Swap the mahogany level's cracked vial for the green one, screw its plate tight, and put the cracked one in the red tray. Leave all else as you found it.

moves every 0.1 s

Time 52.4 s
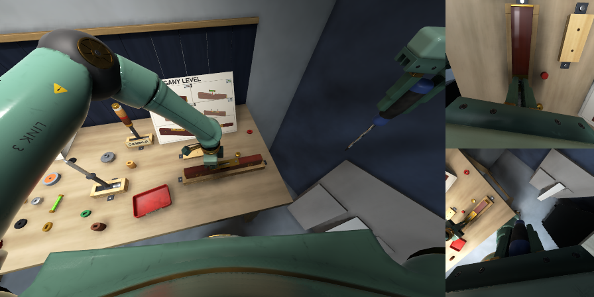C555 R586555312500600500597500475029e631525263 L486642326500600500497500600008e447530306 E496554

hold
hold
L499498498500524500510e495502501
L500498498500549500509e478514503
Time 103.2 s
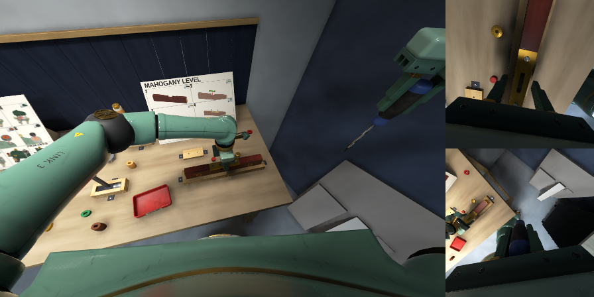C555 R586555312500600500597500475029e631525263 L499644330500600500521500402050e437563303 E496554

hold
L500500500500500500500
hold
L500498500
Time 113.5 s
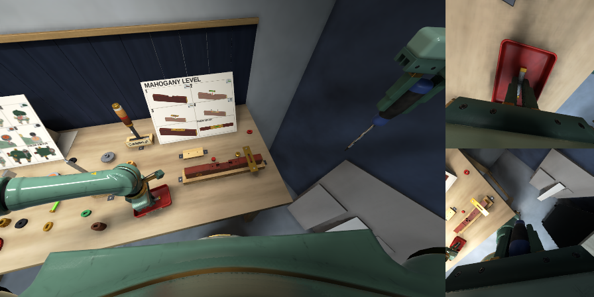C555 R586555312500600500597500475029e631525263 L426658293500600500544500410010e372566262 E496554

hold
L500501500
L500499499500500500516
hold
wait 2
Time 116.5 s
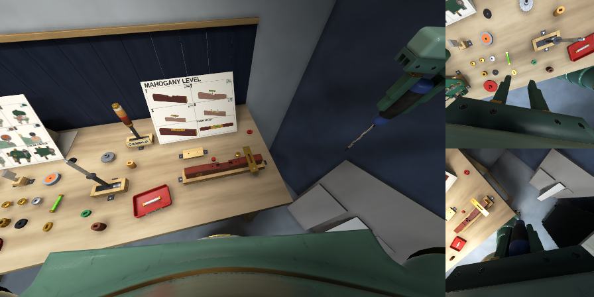C555 R586555312500600500597500475029e631525263 L341592289501600500595499470036e360540220 E496554

L449534498500487501500e499501513
L467549499500487502500e500503512
L484558500500488502500
L494563500501488502500
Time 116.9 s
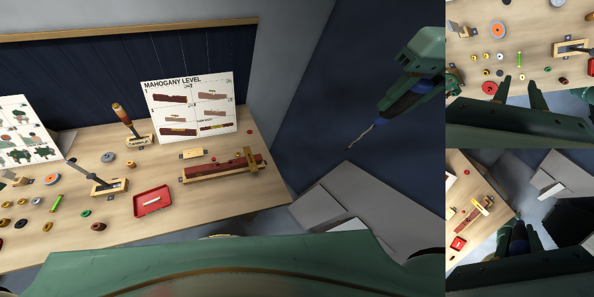C555 R586555312500600500597500475029e631525263 L329613289501600499599499488036e360540226 E496554

L498564500501488501500
L499560499501488501500
L499555499501488501500
L500541500e501508522
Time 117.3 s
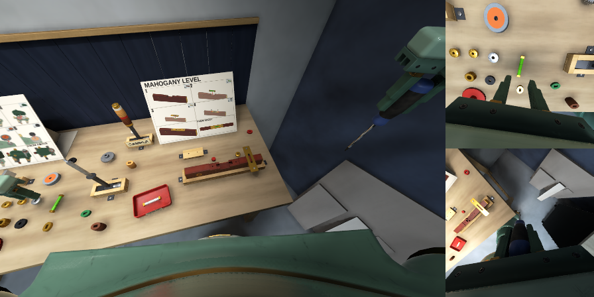C555 R586555312500600500597500475029e631525263 L329637289501600500600499505036e360545234 E496554

L500527500500497500500
L499513500
L500506498500500501500
hold
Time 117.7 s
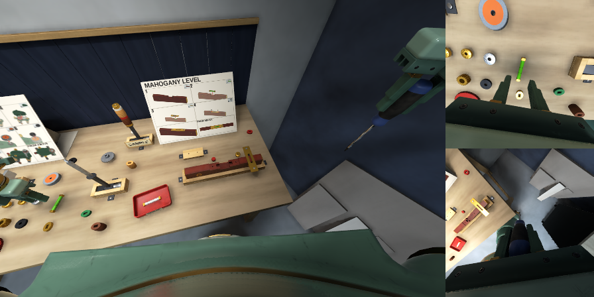C555 R586555312500600500597500475029e631525263 L329643289500600500600500506036e361546239 E496554

hold
L500507500
L501516501
L501523501
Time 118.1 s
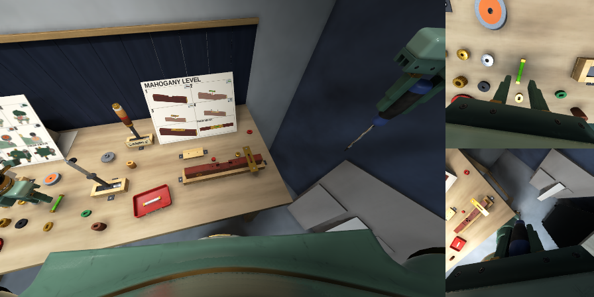C555 R586555312500600500597500475029e631525263 L329646289500600500600500506036e361548241 E496554

L501525501
L501522500
L501516500
L500509500
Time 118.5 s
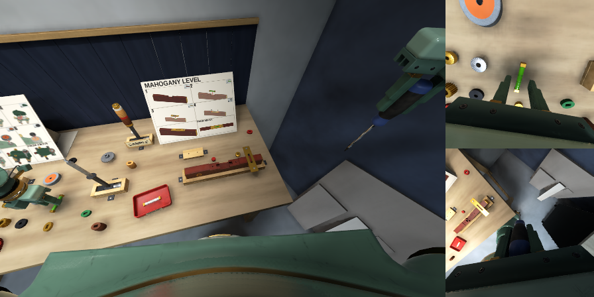C555 R586555312500600500597500475029e631525263 L329656289500600500600500506036e363553247 E496554

hold
L500501500
hold
hold
hold
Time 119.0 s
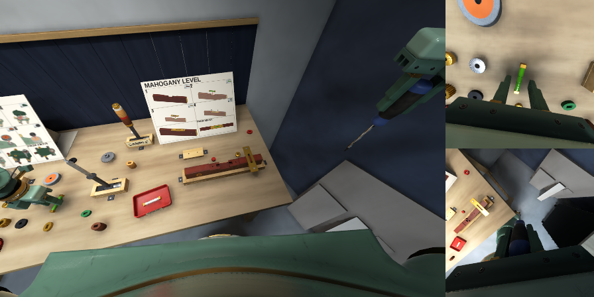C555 R586555312500600500597500475029e631525263 L329656289500600500600500506036e363554247 E496554

L500504500
L500508501
L500509501
L499507500
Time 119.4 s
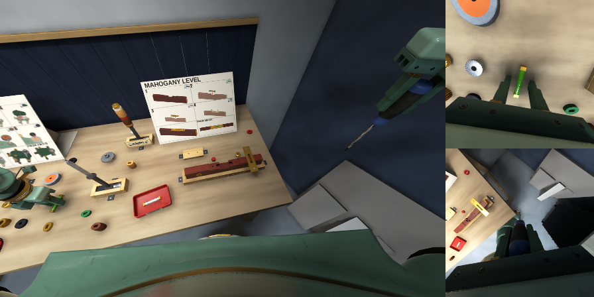C555 R586555312500600500597500475029e631525263 L329659290500600500600500506036e364556249 E496554

L500505500
L500503500
hold
hold
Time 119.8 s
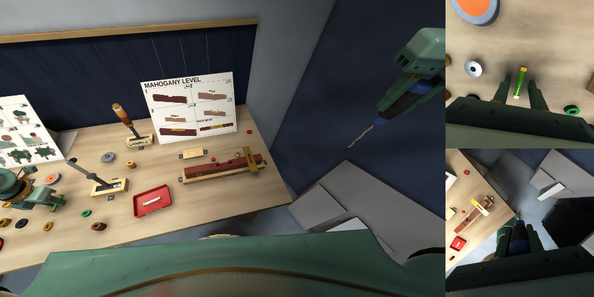C555 R586555312500600500597500475029e631525263 L329660290500600500600500506036e364557250 E496554

L500501500
L500499500501500500472
L500498500
L500498500500500500500
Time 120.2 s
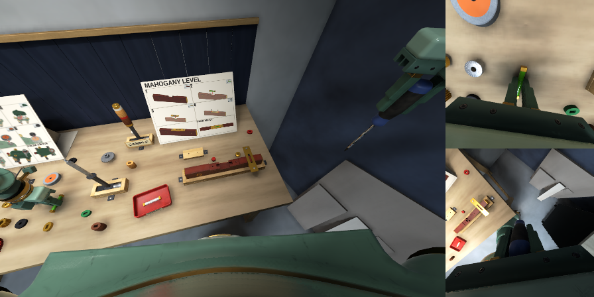C555 R586555312500600500597500475029e631525263 L329659290500600500600500506010e364556249 E496554

hold
L500498500
L500488499500500500497
L500474499
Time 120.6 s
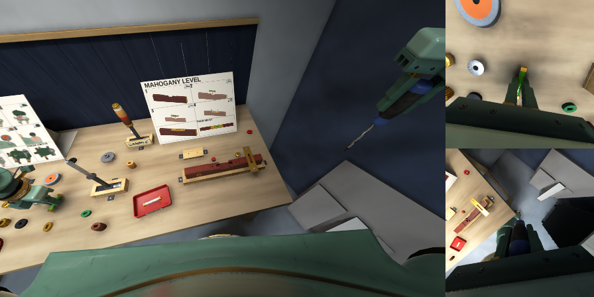C555 R586555312500600500597500475029e631525263 L329656290500600500600500506010e364555248 E496554

L499457499
L499446499500501500500
L499438499500505500500
L500436499500508500500
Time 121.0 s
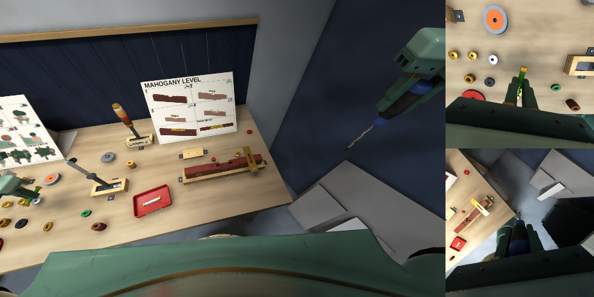C555 R586555312500600500597500475029e631525263 L329636290500600501600500503010e360545236 E496554

L500435499500510500500
L500435499499511499500
L502434500499511499500
L507437501499511500500
